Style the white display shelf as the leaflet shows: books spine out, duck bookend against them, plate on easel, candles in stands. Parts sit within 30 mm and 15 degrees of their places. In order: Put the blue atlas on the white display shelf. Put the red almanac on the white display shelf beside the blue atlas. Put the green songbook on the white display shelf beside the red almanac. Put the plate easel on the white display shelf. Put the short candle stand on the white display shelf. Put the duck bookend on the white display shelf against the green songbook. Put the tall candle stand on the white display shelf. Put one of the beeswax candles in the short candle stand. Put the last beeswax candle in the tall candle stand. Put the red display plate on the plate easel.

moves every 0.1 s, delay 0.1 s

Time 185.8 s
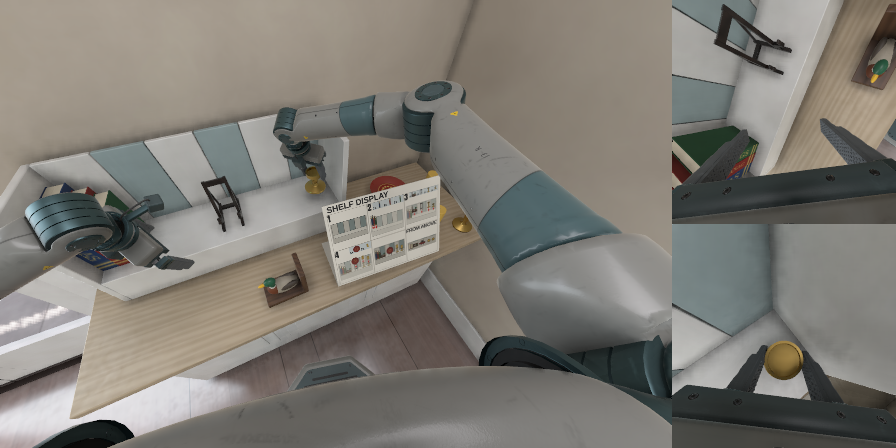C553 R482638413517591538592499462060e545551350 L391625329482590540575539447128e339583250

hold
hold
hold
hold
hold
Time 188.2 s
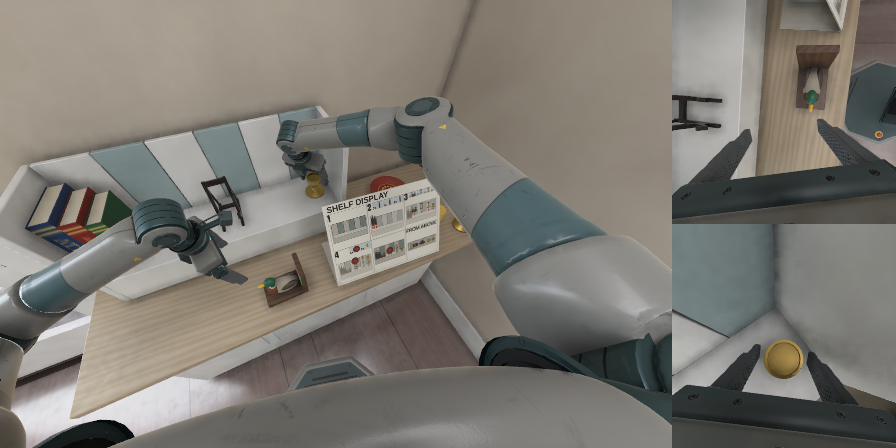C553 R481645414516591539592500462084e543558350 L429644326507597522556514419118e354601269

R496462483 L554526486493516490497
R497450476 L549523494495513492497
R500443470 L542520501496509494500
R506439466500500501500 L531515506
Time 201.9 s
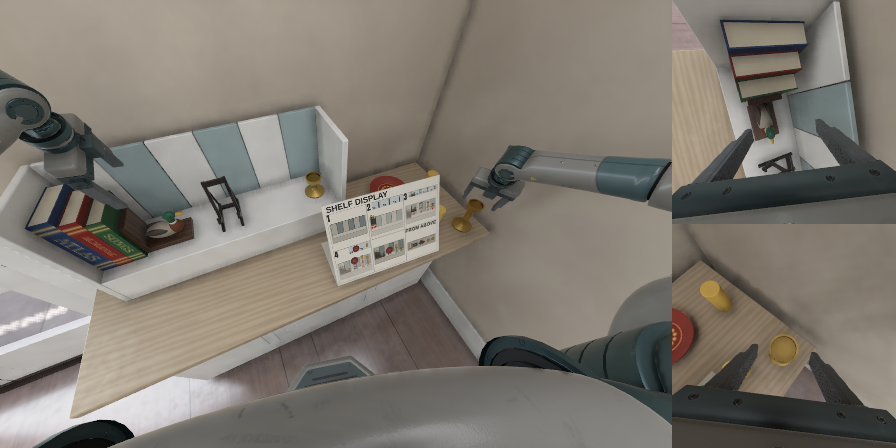C553 R633651390525590534580500440092e649555296 L359597361477592532471462588112e339564268

L501470498504501500500
R500499499 L500483498
hold
hold
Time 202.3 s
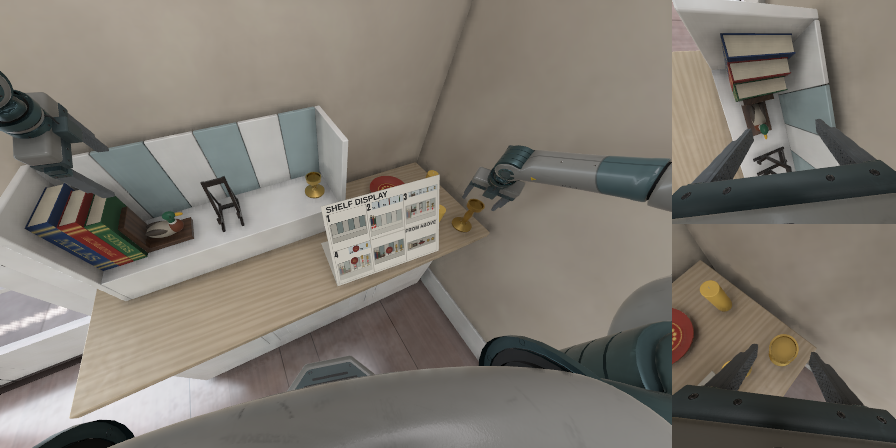C553 R633652390525590534580500440092e649555296 L359588361478590538472457586112e338561266

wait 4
L499500499
hold
hold
R500502500
R501507502
R504515504
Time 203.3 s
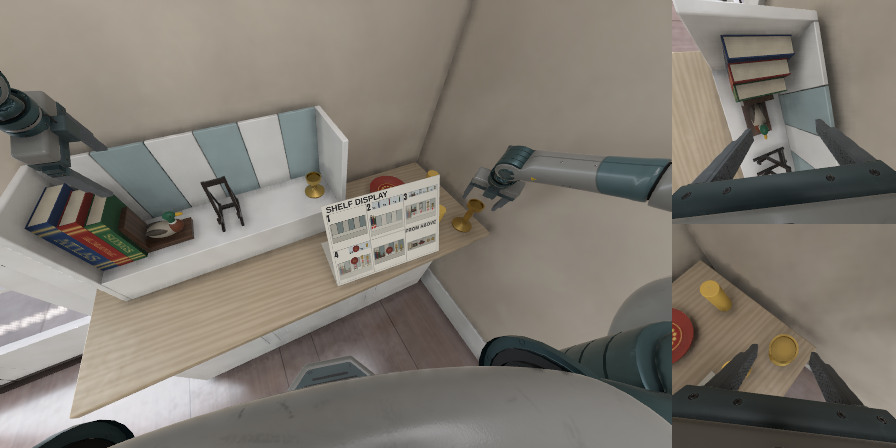C553 R633652390525590534580500440092e649555296 L359588361478590537472457586112e338561266

R506522507499500500500e490506515
R507525508e489508516
R506524509e488507518
R505520506 L500500498
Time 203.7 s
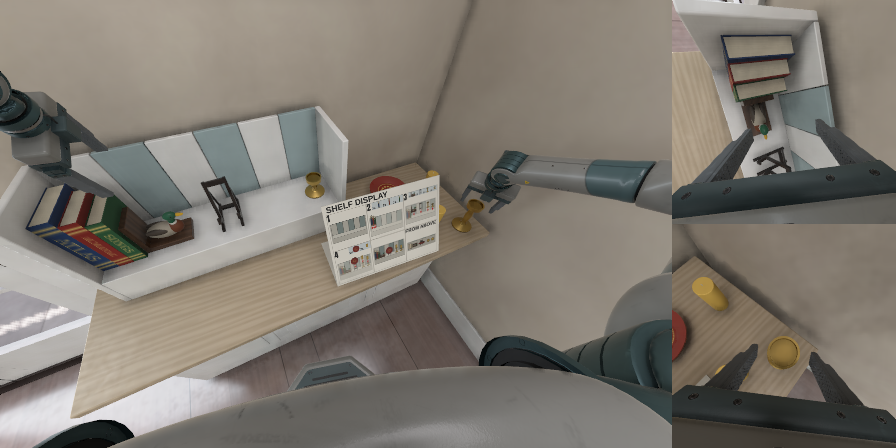C553 R634658392525591533580500440092e647557300 L359588361478590537472457586112e338561266

R503513505
R502506502
hold
R501500499
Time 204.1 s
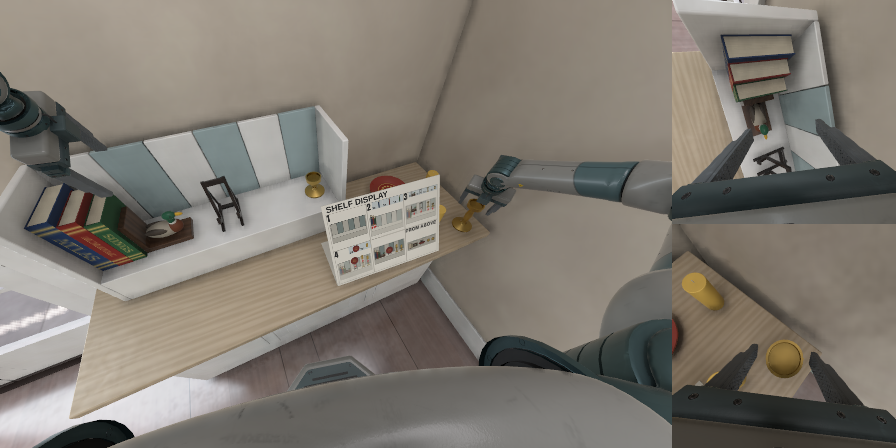C553 R636663394525591533580500440092e645558303 L359588360478590537472457586112e338561266

R500499499500501500460
R500499499500501500460
R499499500500500500460
R500499499500500500460
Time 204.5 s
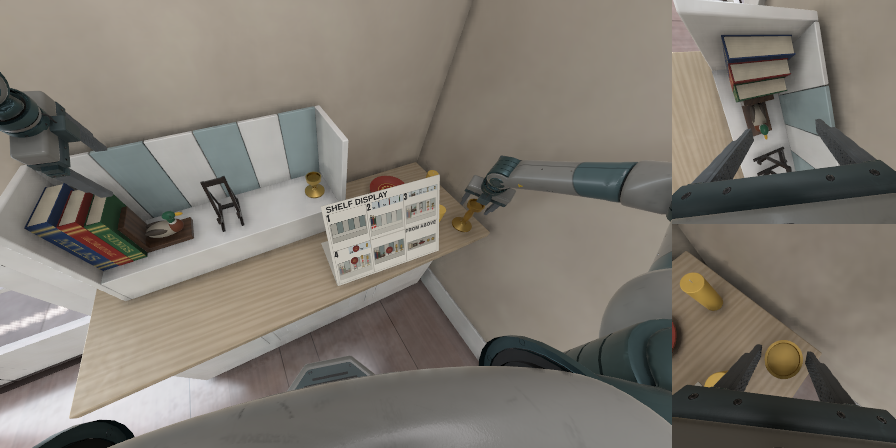C553 R636664394526591533579500439063e645558303 L359588360478590537472457586112e338561266

R500498499500500500490
R500494499501500500490
R500486499500500500490
R499472499
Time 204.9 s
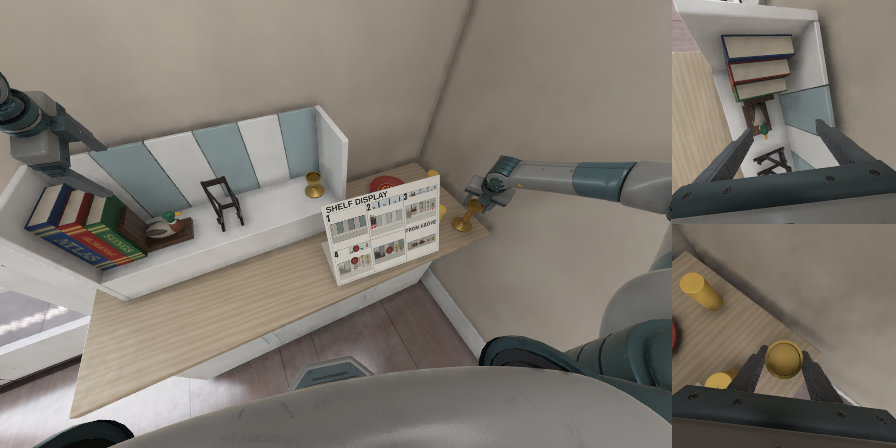C553 R636664394526591533579500439059e645558303 L359588360478590537472457586112e338561266

R497458498
R489446494
R480439490501499500500
R472437486501498500500e509481488
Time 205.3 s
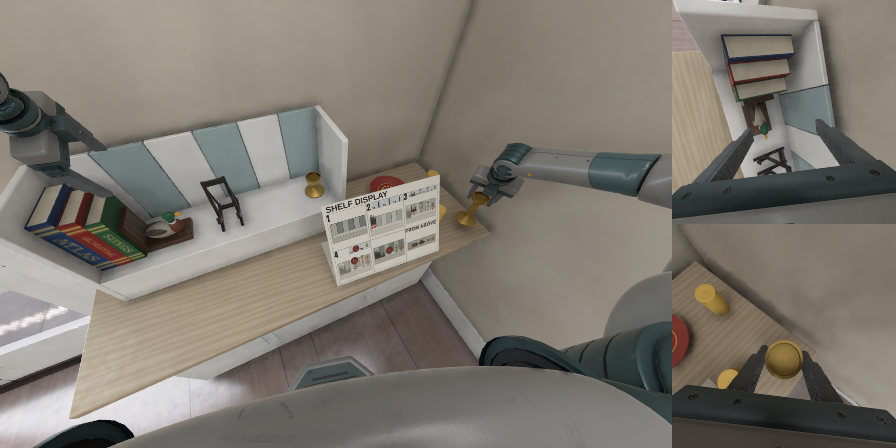C553 R634651393526591533579500439059e647555300 L359588360478590537472457586112e338561265

R466437484501496500500e505481490
R461439482500495500500
R458440481500494500500
R457441480500493500500
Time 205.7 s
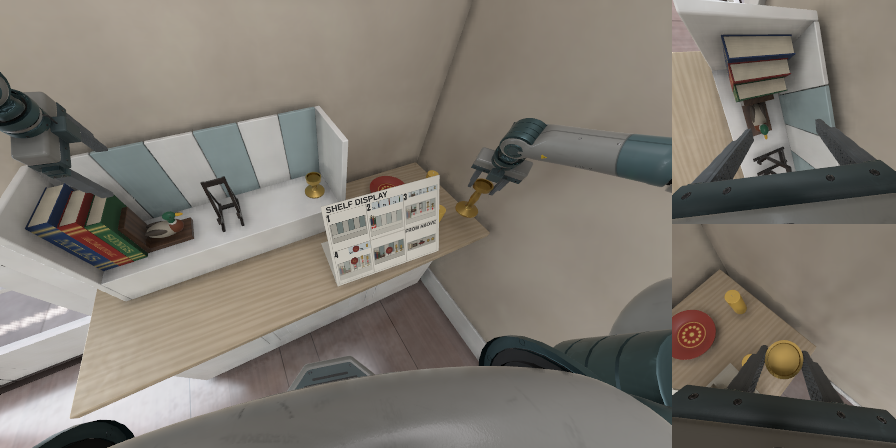C553 R624632389525591534582500442059e650549295 L359588360478590537472457586112e338561266

R457442480500492500500
R456442479500491500500
R455443479500490500500
R454444479500488501500e495483506
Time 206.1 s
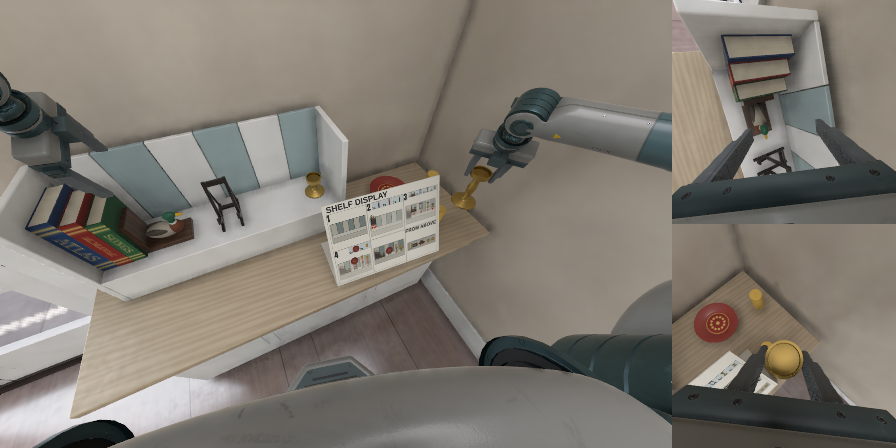C553 R610613383522591536587499450059e651545293 L359588360478590537472457586112e338561266

R453444479500487501500e494479507
R451445478500487501500
R450447477500487500500
R447449477500487500500
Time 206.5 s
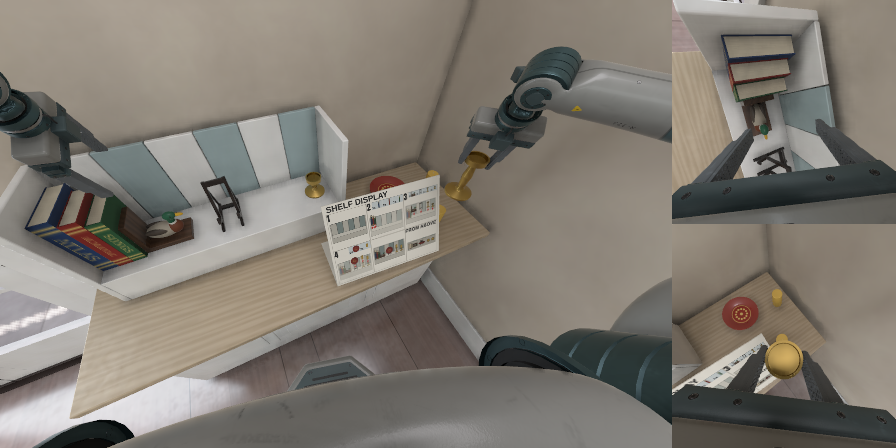C553 R595596377516591539593500462059e650539295 L359588360478590537472457586112e338561266

R446452477500487500500
R443455476500487500500
R441457476500487500500e477471525
R439460475500487500500e474468526
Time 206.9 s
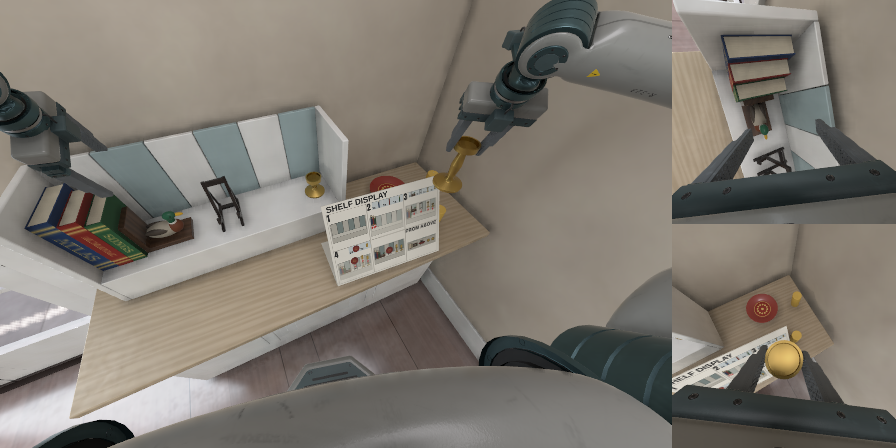C553 R578581370511591541597500476059e645532300 L359588361478590537472457586112e338561266

R437463475500487500500e470467528
R436467474500487500500e467467528
R435471474500487500500e462467529
R433476474500487501500e458469530
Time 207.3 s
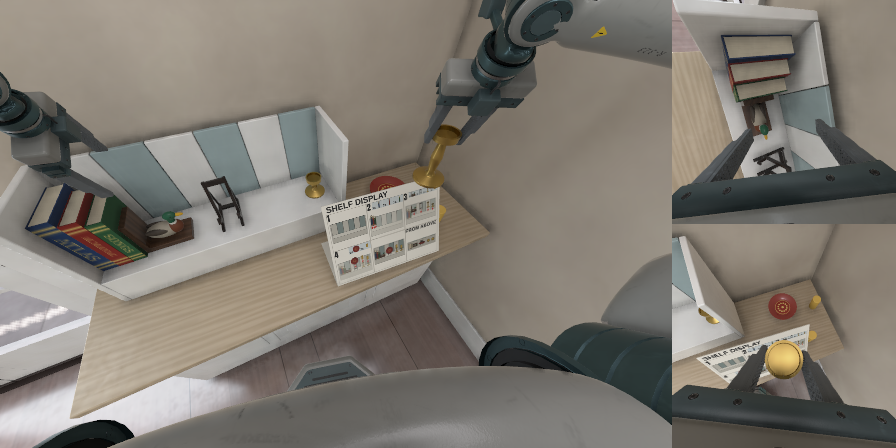C553 R557570363505591542600499490059e636522309 L359588360478590537472457586112e338561266

R431480474500486501500e454470530
R430485475500486501500e450472530
R429490477500486500500e446475531
R428497481500487500500e444480532
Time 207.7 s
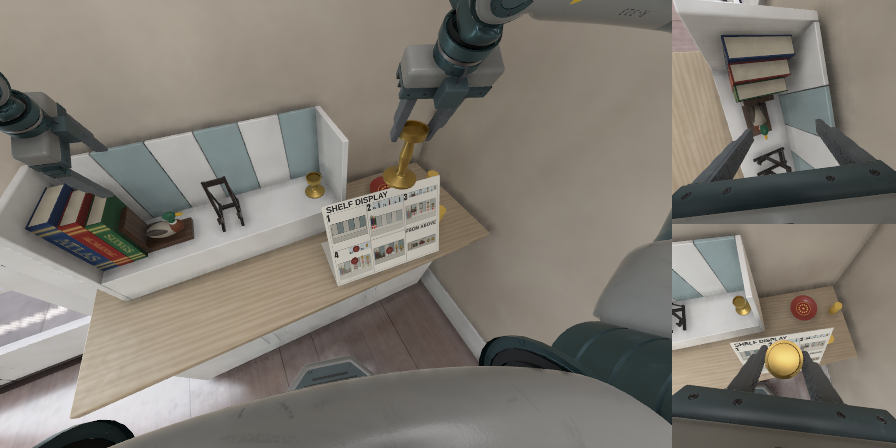C553 R535564355498591542600500505059e623512318 L359588360478590537472457586112e338561266

R428503487500487500500e440486532
R429511495500487501500e440495532
R431519502500487501500e442503531
R435525510500487501500e446512530
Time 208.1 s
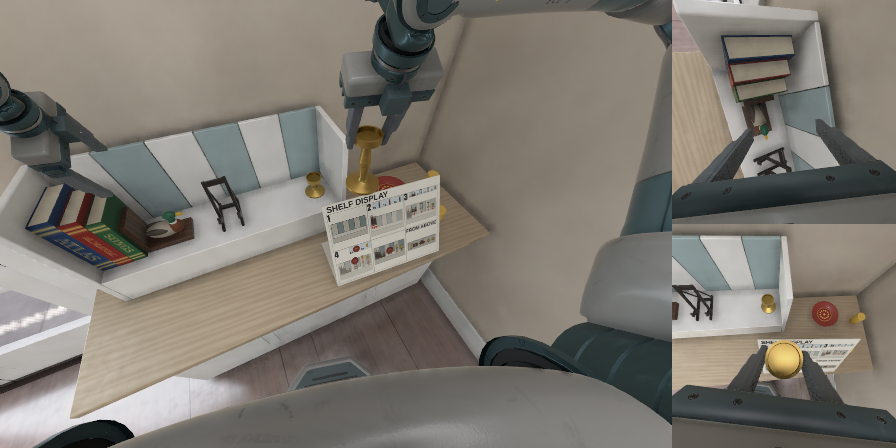C553 R512566352492591541598499520059e604506329 L359588360478590537472457586112e339561266

R439531517500487500500e449519528
R442534523500487500500e453527527
R446538527500487501500e457531524
R449540530500487501500e462534522
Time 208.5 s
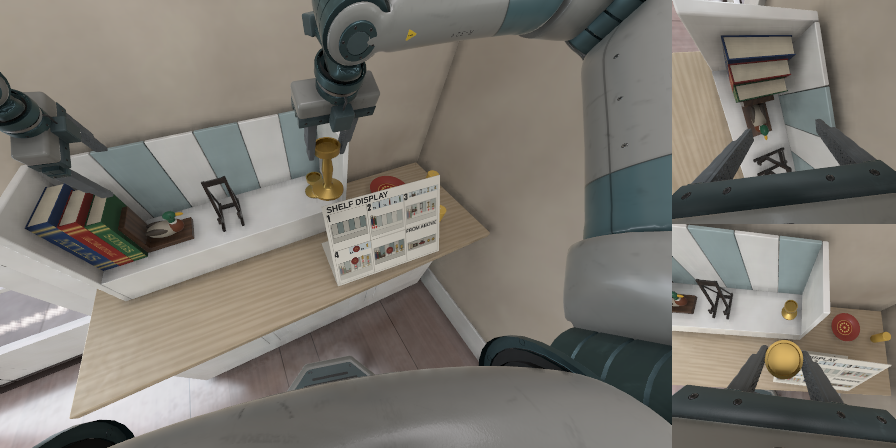C553 R492576358487591539594499533059e587510339 L359588360478590537472457586112e339561265

R452541532500487501500e465534519
R456542534501487501500e466534516
R458543536501488500500
R460544538501489500500
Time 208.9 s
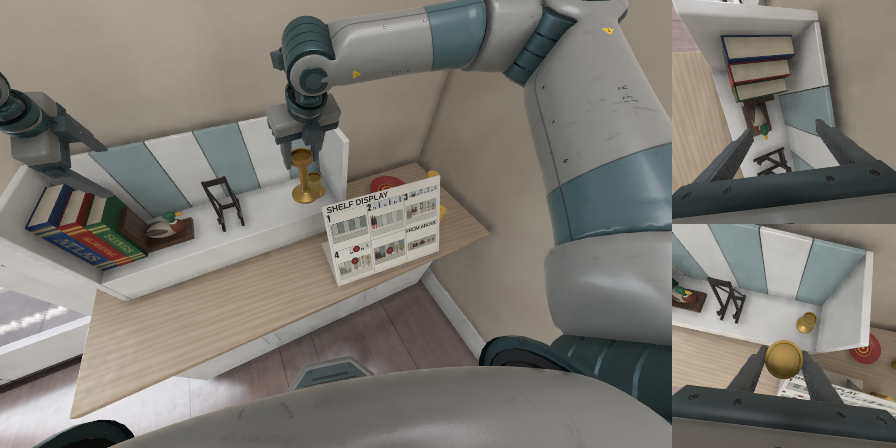C553 R476590369480591537588500547059e575520345 L360588360478590537472457586112e339561265

R462545540501490500500 L501498499
R464545541501491501500
R466545542501493501500
R468545542501494501500
